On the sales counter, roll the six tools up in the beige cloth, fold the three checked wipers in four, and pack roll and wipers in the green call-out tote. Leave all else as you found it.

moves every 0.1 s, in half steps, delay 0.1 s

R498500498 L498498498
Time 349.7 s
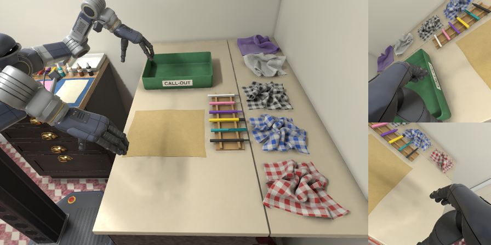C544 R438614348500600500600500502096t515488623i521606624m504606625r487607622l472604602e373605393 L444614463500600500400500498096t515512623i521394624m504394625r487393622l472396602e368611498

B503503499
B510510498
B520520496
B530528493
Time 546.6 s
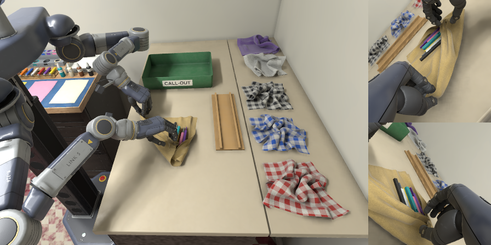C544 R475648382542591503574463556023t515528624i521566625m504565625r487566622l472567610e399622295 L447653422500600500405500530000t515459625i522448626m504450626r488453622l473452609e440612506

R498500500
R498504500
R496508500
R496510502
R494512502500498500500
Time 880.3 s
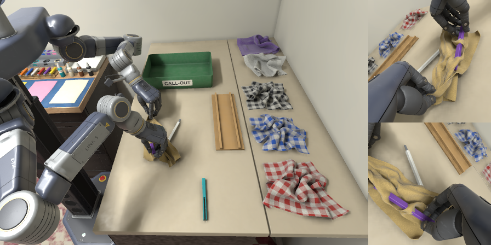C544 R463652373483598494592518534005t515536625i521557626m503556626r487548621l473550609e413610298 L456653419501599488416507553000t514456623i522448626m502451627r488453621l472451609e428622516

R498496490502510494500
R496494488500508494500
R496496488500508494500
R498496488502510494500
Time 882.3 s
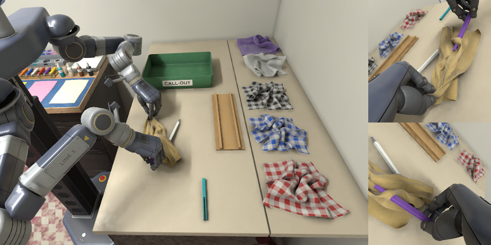C544 R463650361495600499599505516005t515536625i521557626m503556626r487548621l473550609e398613292 L456653419501599488416507553000t514456623i522448626m502451627r488453621l472451609e428623516

R498498490
R498498490500502500500e492494496
R498498488500502498500
R498498490500502498500
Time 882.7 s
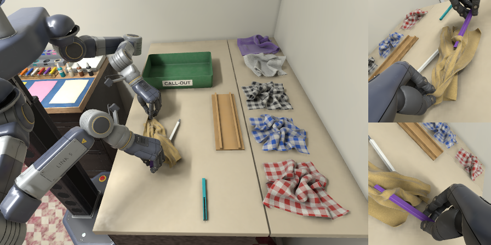C544 R464650358496600499599504515005t515536625i521557626m503556626r487548621l473550609e395613291 L456653419501599488416507553000t514456623i522448626m502451627r488453621l472451609e428623516

R496498492
R498498492500502500500
R498500494
R498500496
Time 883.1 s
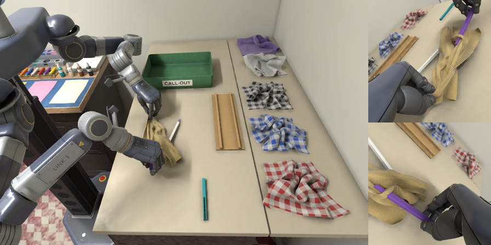C544 R464650356496600499599504513005t516536625i521557626m503556626r487548621l473550609e393613290 L456653419501599488416507553000t514456623i522448626m502451627r488453621l472451609e428623516

R498498498500500498500
hold
hold
hold
hold
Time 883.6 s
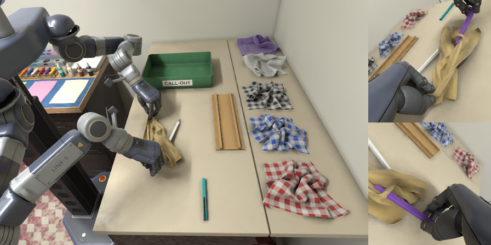C544 R464650356497600500599503513005t516536625i521557626m503556626r487548621l473550609e393613290 L456653419501599488416507553000t514456623i522448626m502451627r488453621l472451609e428623516

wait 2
R498500498
R498498494
R498498490
R498498488500502500500
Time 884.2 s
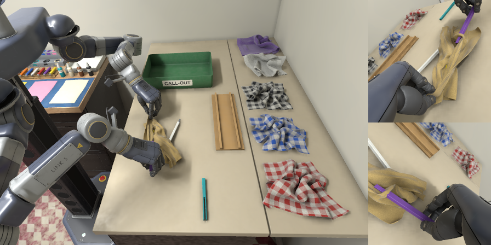C544 R464650355497600500599503514005t516536625i521557626m503556626r487548621l473550609e392613290 L456653419501599488416507553000t514456623i522448626m502451627r488453621l472451609e428623516

R498498488
R498498488
R498498488500500498500
R499498486
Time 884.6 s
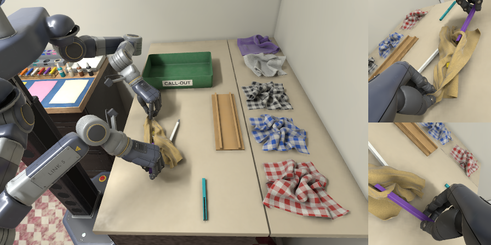C544 R464649353497600500599503513005t516536625i521557626m503556626r487548621l473550609e390614290 L456653419501599488416507553000t514456623i522448626m502451627r488453621l472451609e428623516

R499498486t501528488
R498498490
R498498490500502500500
R498498490
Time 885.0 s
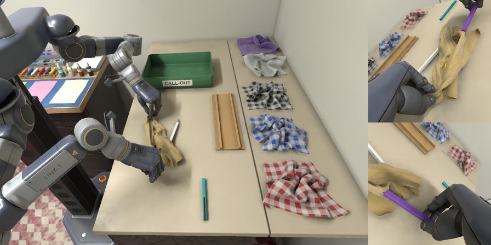C544 R464649350497600500599503512005t516536625i521557626m503556626r487548621l473550609e387614289 L456653419501599488416507553000t514456623i522448626m502451627r488453621l472451609e428623516

R498498488
R498498490500500498500
R498500490
R498500490e492494498
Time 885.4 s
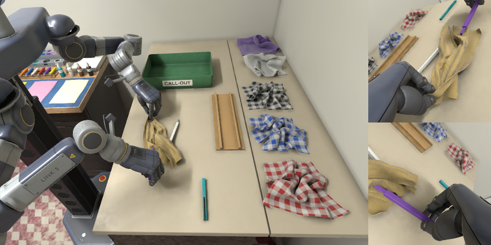C544 R464649347498600500599502512005t515536625i521557626m503556626r487548621l473550609e384615289 L456653419501599488416507553000t514456623i522448626m502451627r488453621l472451609e428623516

R498498490
R498498492
R498498490500502498500
R498498490
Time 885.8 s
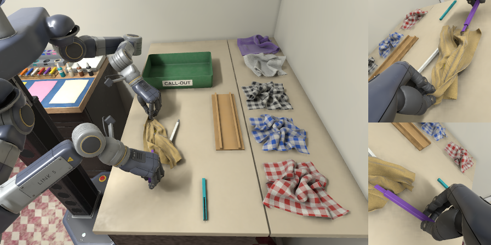C544 R464649344498600500599502511005t515536625i521557626m503556626r487548621l473550609e382614288 L456653419501599488416507553000t514456623i522448626m502451627r488453621l472451609e428623516

R496498490
R498498490
R498498490
R498498490
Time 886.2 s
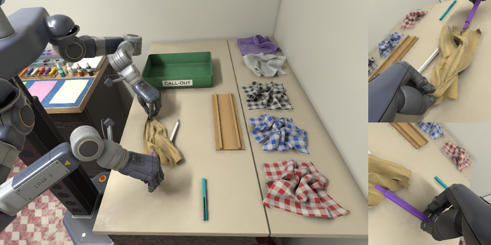C544 R464649342499600500599501511005t515536625i521557626m503556626r487548621l473550609e381614288 L456653419501599488416507553000t514456623i522448626m502451627r488453621l472451609e428623516

R498498490
R498498490500502498500
R498498490
R498500490
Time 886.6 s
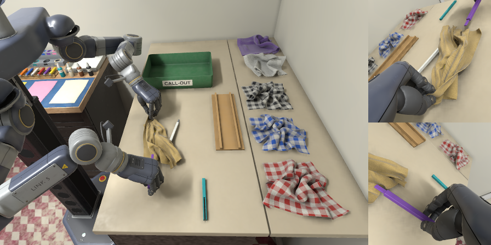C544 R464649340499600500599501510005t515536625i521557626m503556626r487548621l473550609e379615288 L456653419501599488416507553000t514456623i522448626m502451627r488453621l472451609e428623516

R498500490
R498498490
R498498490
R498498492
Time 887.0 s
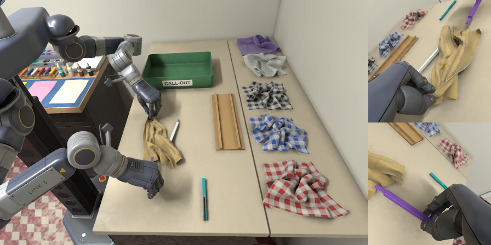C544 R464649337499600500599501510005t515536625i521557626m503556626r487548621l473550609e377615288 L456653419501599488416507553000t514456623i522448626m502451627r488453621l472451609e428623516

R498498494500502500500
R498498496
R498498498
hold
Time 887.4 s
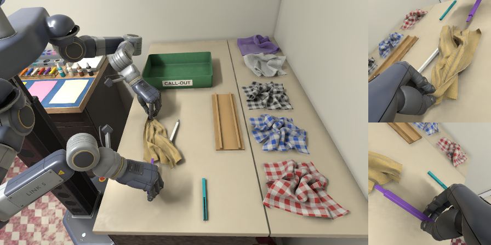C544 R464649336499600500600501509005t515536625i521557626m503556626r487548621l473550609e376615288 L456653419501599488416507553000t514456623i522448626m502451627r488453621l472451609e428623516

hold
hold
hold
hold
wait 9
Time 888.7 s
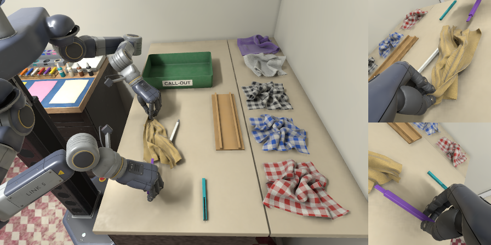C544 R464649336499600500600501509005t515536625i521557626m503556626r487548621l473550609e376615288 L456653419501599488416507553000t514456623i522448626m502451627r488453621l472451609e428623516

hold
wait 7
R500498498
R506500494
R514500491500502498500
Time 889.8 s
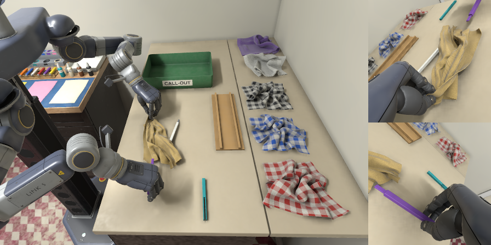C544 R465649335499600500600501509005t515536625i521557626m503556626r487548621l473550609e376615288 L456653419501599488416507553000t514456623i522448626m502451627r488453621l472451609e428623516

R519500487502502498500e510496500
R525500481502502500500
R529500479502504500500
R531500477504504498500
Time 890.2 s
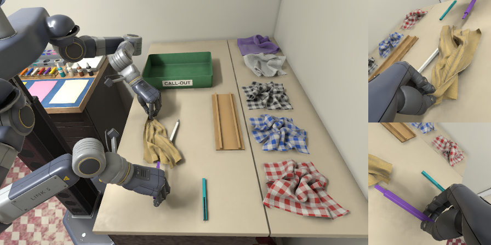C544 R470649331500600501600500508005t515536625i521557626m503556626r487548621l473550609e378615288 L456653419501599488416507553000t514456623i522448626m502451627r488453621l472451609e428623516

R531500477504504498500
R531500477502504500500
R531500479502504500500
R531500481
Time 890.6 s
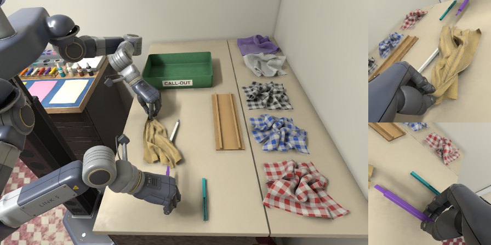C544 R478650326500600504600500504005t515536625i521557626m503556626r487548621l473550609e383616289 L456653419501599488416507553000t514456623i522448626m502451627r488453621l472451609e428623516

R531502481500502498500e522496503
R529504485500502498500e522494503
R527506487m501491497
R526506489
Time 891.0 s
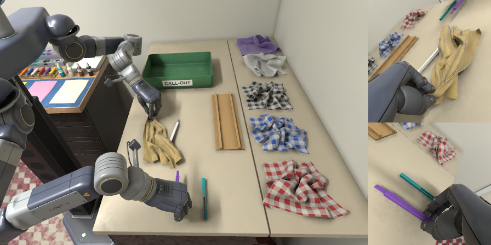C544 R485651322500600505600500503005t515536625i521557626m503556626r487548621l473550609e386615289 L456653419501599488416507553000t514456623i522448626m502451627r488453621l472451609e428622516

R524506489
R520508493
R514508495
R508508496
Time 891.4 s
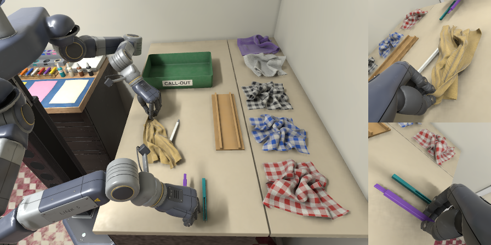C544 R490653320500600505600500503005t515537625i521557626m503556627r487548621l473550609e391616290 L456653419501599488416507553000t514456623i522448626m502451627r488453621l472451609e428623516

R502510498
R500510500
R498510500
R498510502
